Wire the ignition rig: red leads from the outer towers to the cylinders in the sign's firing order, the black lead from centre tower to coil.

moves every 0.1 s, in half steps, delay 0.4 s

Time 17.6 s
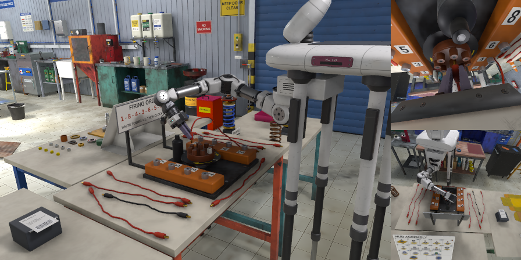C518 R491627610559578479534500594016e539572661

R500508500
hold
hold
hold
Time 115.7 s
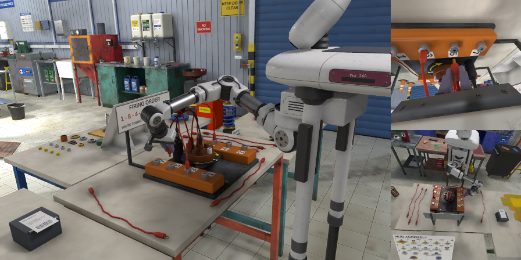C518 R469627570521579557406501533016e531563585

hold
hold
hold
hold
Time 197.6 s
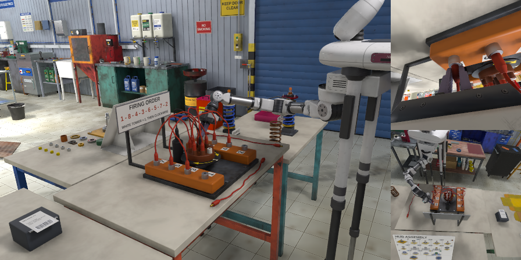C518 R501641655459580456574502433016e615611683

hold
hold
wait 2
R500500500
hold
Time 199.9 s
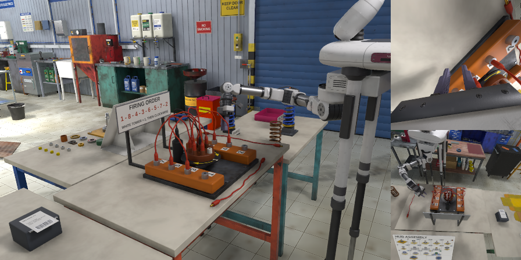C518 R539639666496594465536469412028e631597690

R569510508504520466500
R569510508504520466500e522452502
R569512506504520466500e522438500
R569510508504522466500e523438498
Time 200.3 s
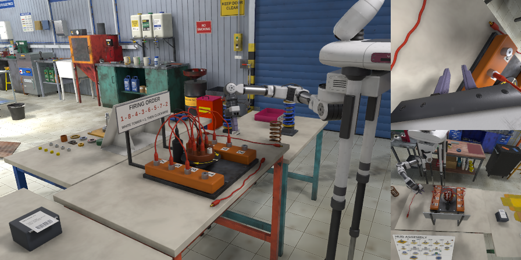C518 R554640668513593466514465408028e636594691

R569512506504522466500e518458497
R569510506504520466500e516460496
R571508507502520467500e519458495
R572504509503520469500e518466495
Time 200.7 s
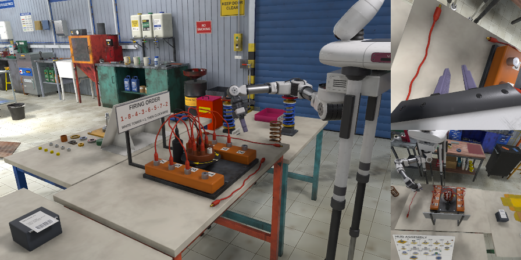C518 R569643670531589466491467406028e641584691

R571504507505520468500e523482498
R569504508504520466500e519490499
R569510506504520466500
R563516503504518466500
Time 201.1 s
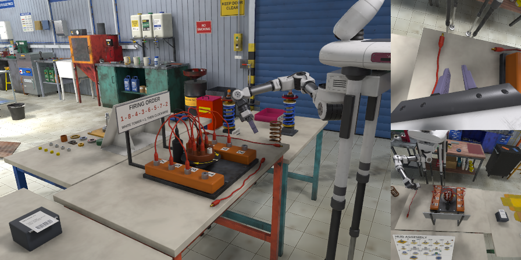C518 R584644671546581462469475408028e645575691

R553526499506514470500
R540532498508512476500
R526530494506508483500
R514524497504504488500
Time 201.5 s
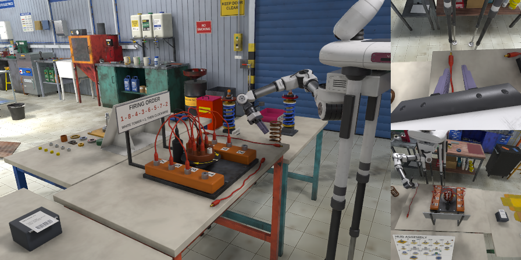C518 R599646672559569457452488413028e649575691

R507516497
R504510499501502497500
hold
hold
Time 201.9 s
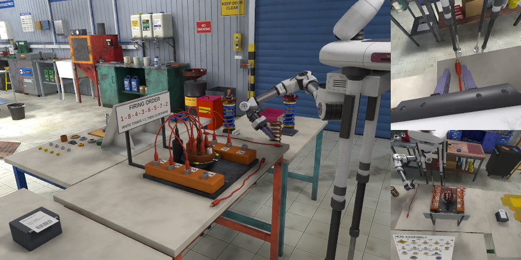C518 R605652671565562456445498416028e649577691

hold
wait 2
R508512488500502500500e502496499
R517524478500504500500e509504501
R520530479500504500500
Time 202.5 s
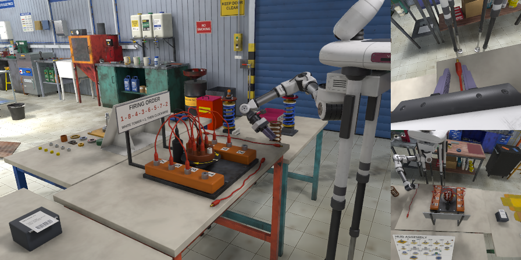C518 R605653671565562456445500417028e649578691

R517530487
R510526492
R507522495
R505516496
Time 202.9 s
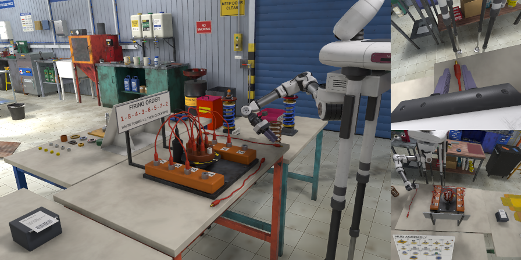C518 R608657668565561455443500418028e651579691

R504510499
hold
hold
R500500500502500499472
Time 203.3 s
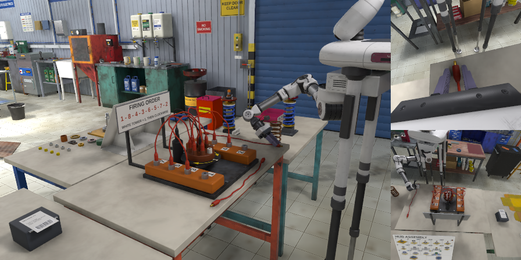C518 R610662666565561455443499418028e651582692

hold
hold
hold
hold
hold
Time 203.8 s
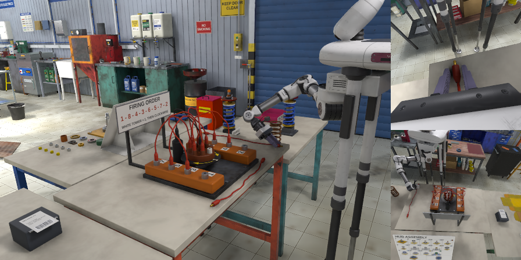C518 R610663666565562455443500418028e651582692

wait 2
R497478499501500502500
R494454496503500507500
R481434484510500515500e519438488
R463428471518502525500
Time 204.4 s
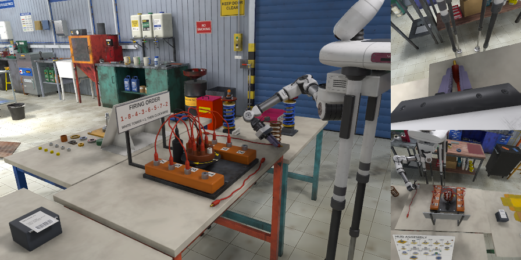C518 R610663666565562455443500418016e651582692

R442440454520500531500
R428458442520500531500
R420470437520500531500e480492497
R417474434520502531500e474498499
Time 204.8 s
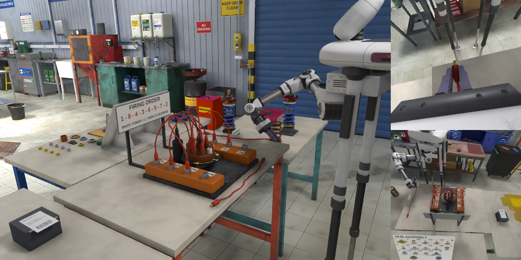C518 R606650663557572460443500418016e655571690

R417474434519500531500e467506502
R417472435521500533500e460504501
R418472437521500533500e454496496
R420470437521500533500e445502496
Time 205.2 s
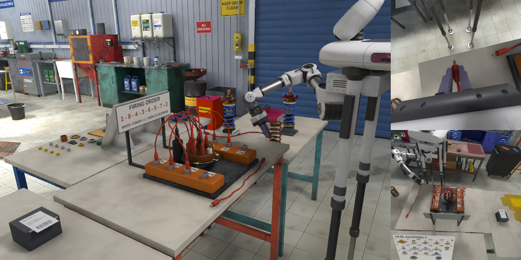C518 R590643650539588473443500418016e651566688

R418470437519500533500e438496490
R417472440519500533500e430500486
R415472441520500531500e422498481
R414472439520500531500e417492474
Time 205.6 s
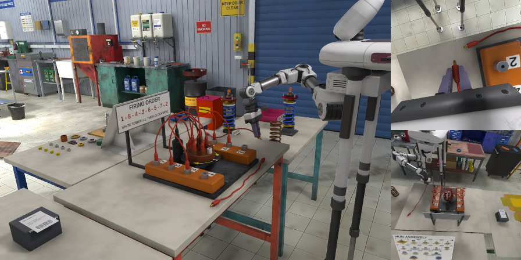C518 R572637637517598488443500418016e640566688

R414472439521500533500e413500469
R415472436521500533500e412494461
R417472434521500533500e409498454
R417472434521500533500e408500445
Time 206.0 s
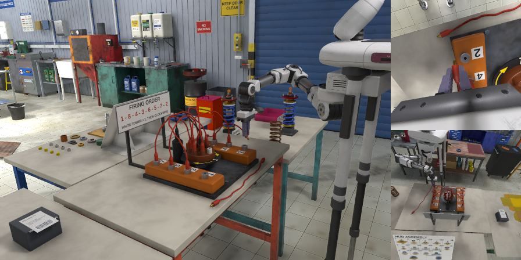C518 R554631624494600503443499418016e624565683

R415476441521500533500e415498441
R415478451521500533500e423508444
R421486473520500529500e442512456
R431496492515500522500
